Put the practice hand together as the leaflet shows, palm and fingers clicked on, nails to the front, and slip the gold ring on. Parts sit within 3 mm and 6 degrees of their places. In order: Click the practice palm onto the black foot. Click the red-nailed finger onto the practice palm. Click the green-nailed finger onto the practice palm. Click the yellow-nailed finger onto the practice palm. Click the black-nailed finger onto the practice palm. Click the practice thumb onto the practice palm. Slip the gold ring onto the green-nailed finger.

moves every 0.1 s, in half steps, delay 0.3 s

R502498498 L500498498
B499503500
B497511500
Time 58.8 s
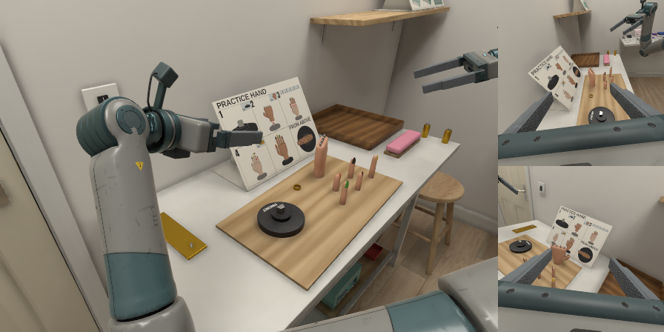C531 R625563472410535527527495596128e715618450 L488564392551536578584500445128e479603289

B495523500
B492535500
R495494490 B489545500
B487553500
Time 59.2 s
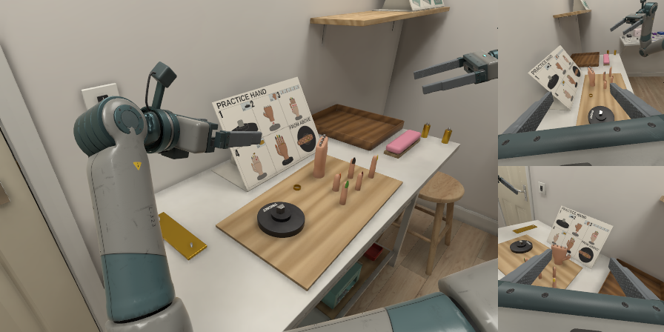C531 R623564469410535527527495596128e713618447 L487564389551536578584500445128e477603285

L502498496 B485560500
B484565500
B484567500
B484567500
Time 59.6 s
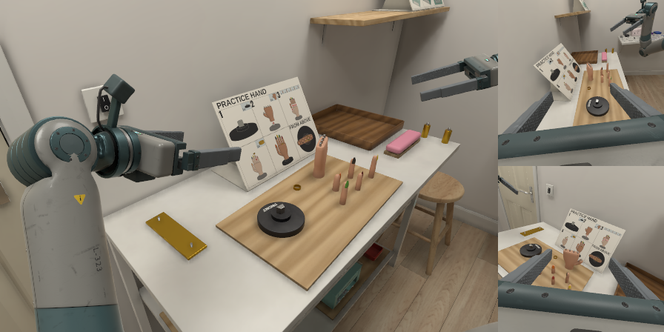C531 R610563447410535527527495596128e702618428 L473564367551536578584500445128e466603266

B484565500
B485561500
B487555500
B489547500
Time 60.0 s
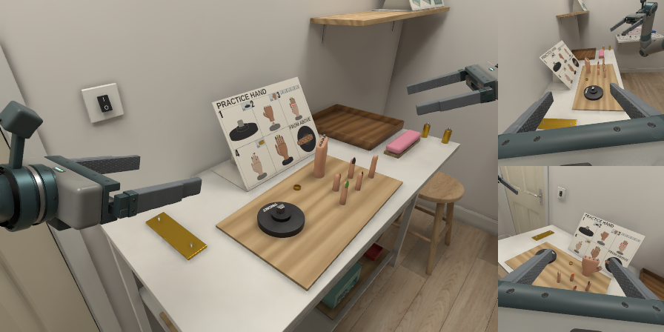C531 R597563425411535527527495596128e687618404 L460564345551536578584500445128e451603242

B491537500
B494526500
B497514500
hold
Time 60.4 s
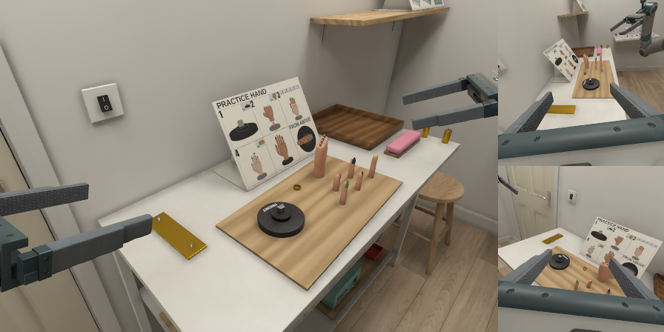C531 R585563406411535528527494596128e677618386 L449564326551536578584500445128e441603224

hold
hold
hold
hold
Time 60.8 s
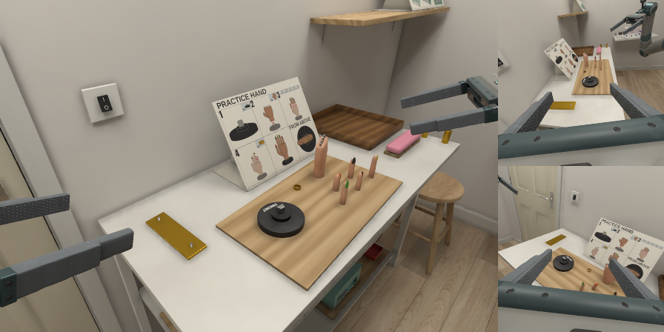C531 R584563405411535527527495596128e675618383 L448564325551536578584500445128e439603221

hold
hold
hold
R491510522498500496488
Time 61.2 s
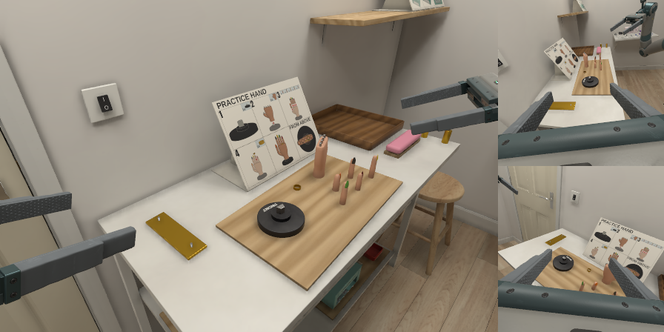C531 R584563404411535527527495596128e675618383 L448564325551536578584500445128e439603221

R480524547496502492500
R468540582493504482500
R461552604491508474500
R456556620488510467500
R456558624488510465500
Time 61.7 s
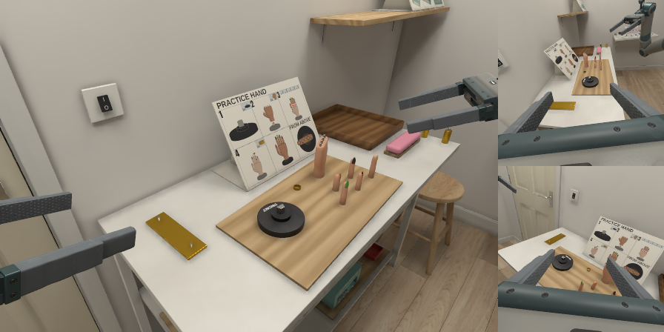C531 R582567411412540527528496596116e675617384 L448564325551536578584500445128e439603221

R460554618488510467500
R464550610488510469500e504388546
R467546600489510471500e490398546
R471544593489510473500e464430546
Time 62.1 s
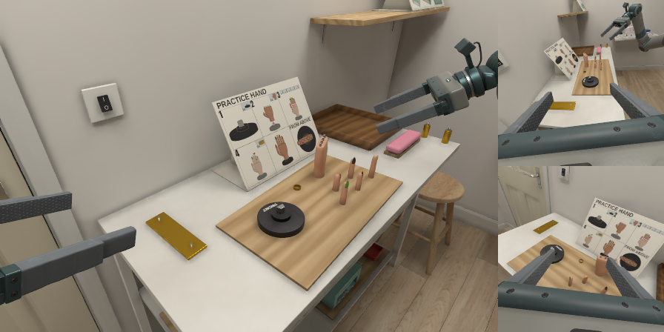C531 R574576431423557527531498595116e678600391 L448564325551536578584500445128e439603221

R472544587491508476500e427480548
R468550584489508475500e397512551
R460562586487508473500e381514552
R456568578489508473500
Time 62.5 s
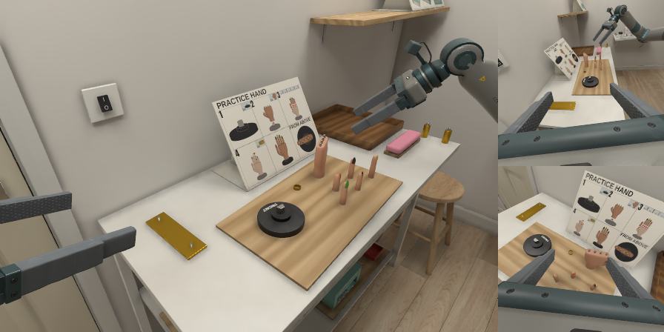C531 R569583445433570526535499594116e674587399 L448564325551536578584500445128e439603221

R461564558493506480500
R472548535
R485526515
hold
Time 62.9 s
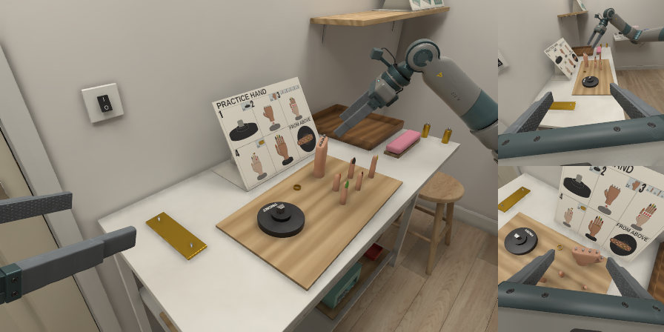C531 R563594459445580522538501593116e657590406 L448564325551536578584500445128e439603221

hold
hold
hold
hold
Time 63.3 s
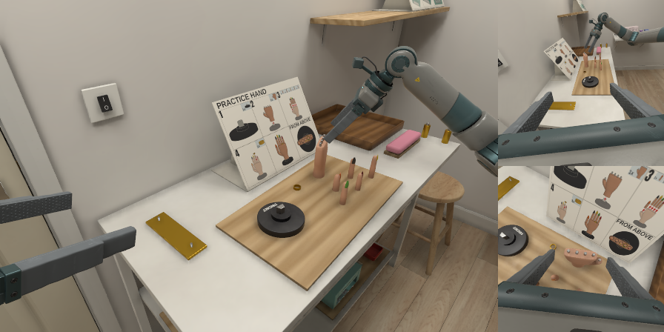C531 R560599462447582522539500592116e654591407 L448564325551536578584500445128e439603221

hold
R500496496
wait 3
R494514502
R486534505
R476556509
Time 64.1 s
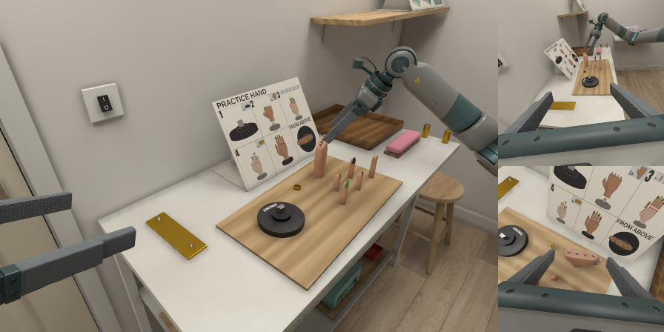C531 R560599462447582523539500592116e654591407 L448564325551536578584500445128e439603221

R471564511
R476556509
R482542507
R490524501
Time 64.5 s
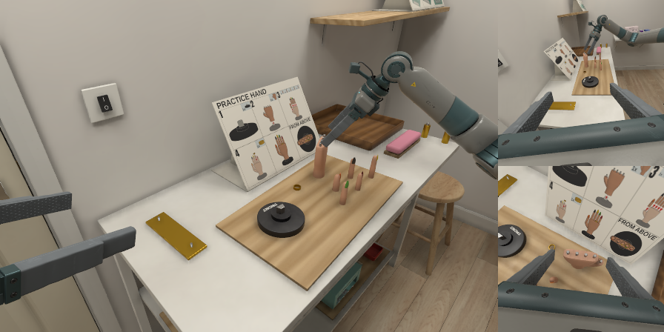C531 R557605463447582522539500592116e652594406 L448564325551536578584500445128e439603221

hold
hold
R500498498
R500498498500500500460
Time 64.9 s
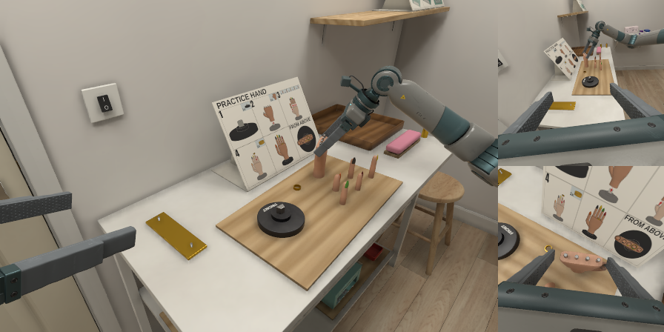C531 R554612465447582522539500592116e651597406 L448564325551536578584500445128e439603221

R500498498500500500460
R500496498500500500460
R502496498500500500490
R502496498500500500490
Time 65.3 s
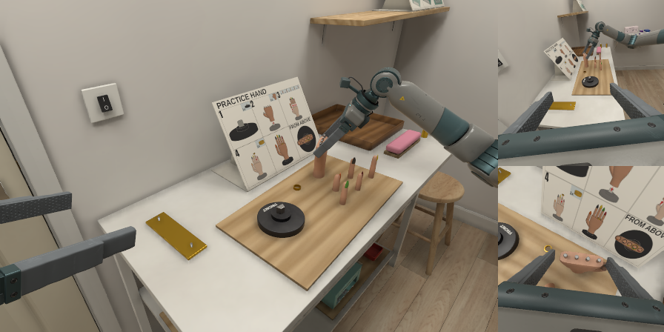C531 R554612465447582522539500592088e651597406 L448564325551536578584500445128e439603221

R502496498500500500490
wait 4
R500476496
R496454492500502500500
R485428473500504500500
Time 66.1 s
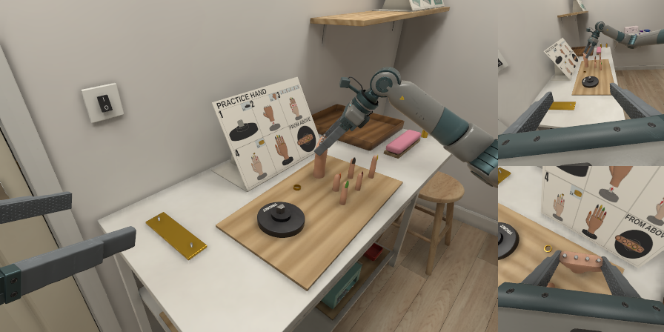C531 R554612465447582522539500592088e651597406 L448564325551536578584500445128e439603221

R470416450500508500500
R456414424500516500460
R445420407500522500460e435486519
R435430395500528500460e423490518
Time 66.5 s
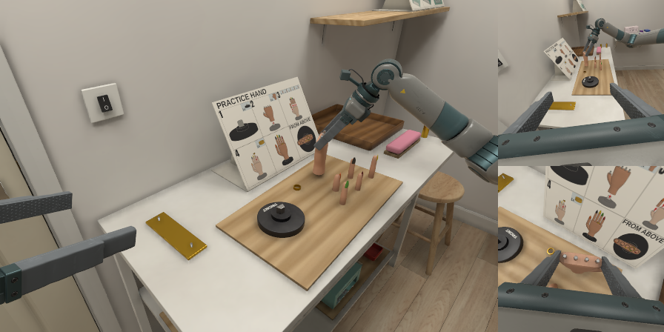C531 R551601460448582524542500591089e648593408 L448564325551536578584500445128e439603221

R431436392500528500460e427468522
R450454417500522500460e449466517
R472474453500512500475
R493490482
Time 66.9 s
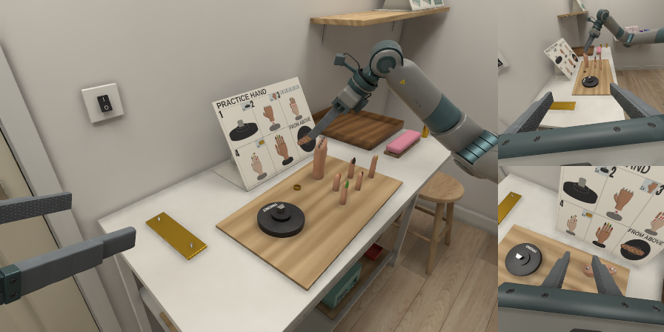C531 R542591446452582531554500584025e638590411 L448564325551536578584500445128e439603221

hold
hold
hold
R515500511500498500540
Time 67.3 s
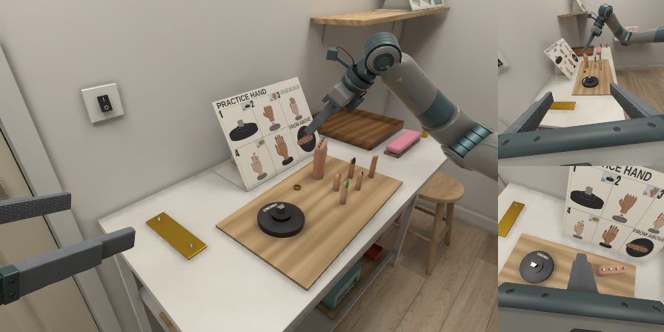C531 R539588440454582533558500581000e635587412 L448564325551536578584500445128e439603221

R535504526500494500540
R560506543500490500540
R575506554500484500540
R585508562500482500540
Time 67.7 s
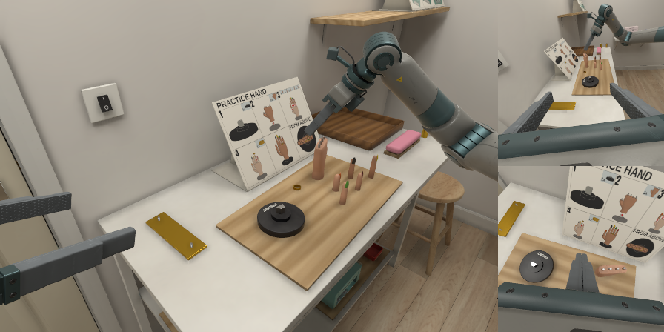C531 R540588441454582533557500582031e637587412 L448564324551536578584500445128e439603221

R585514564500480500540
R569530562500482500536
R549544555500484500500
R524548539500488500500
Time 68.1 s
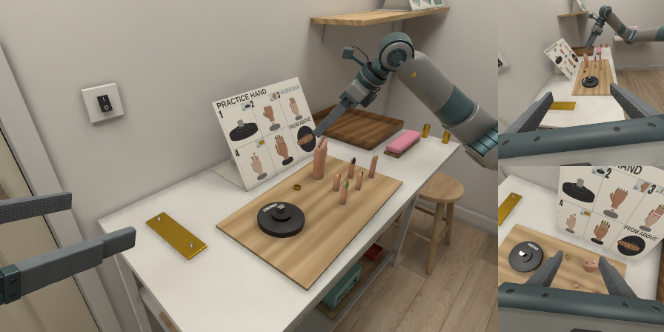C531 R553590451451582528549500587109e650585409 L448564325551536578584500445128e439603221

R507542524
R498526510
R498512502502500500500
hold
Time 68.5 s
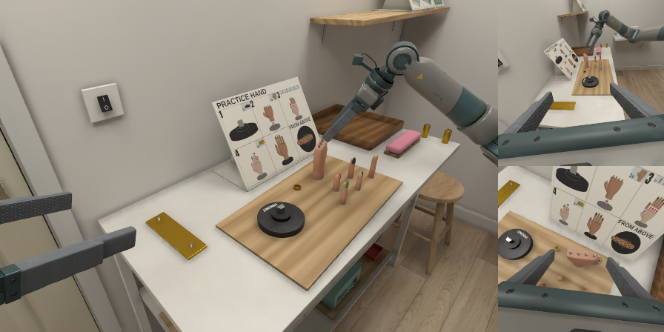C531 R559598459448582523542500591116e656586407 L448564325551536578584500445128e439603221

hold
hold
R494516502
R486534505
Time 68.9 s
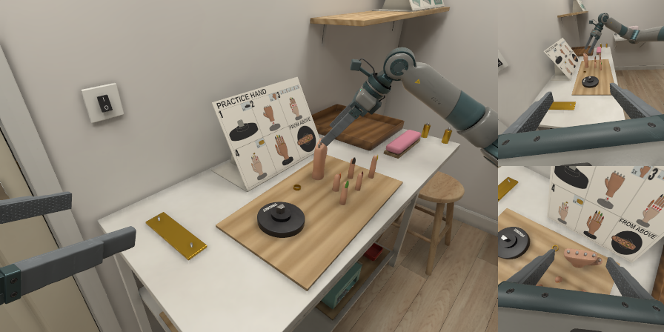C531 R559599459448582524542500591116e657587407 L448564325551536578584500445128e439603221

R476554509
R473560513
R475554511
R482540507
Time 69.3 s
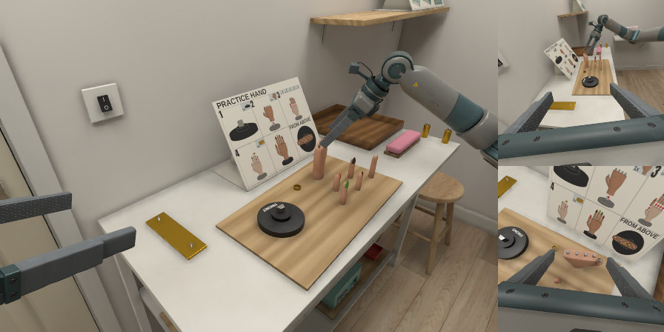C531 R556605461448582524542500591116e656589406 L448564325551536578584500445128e439603221

R490524501
hold
hold
hold
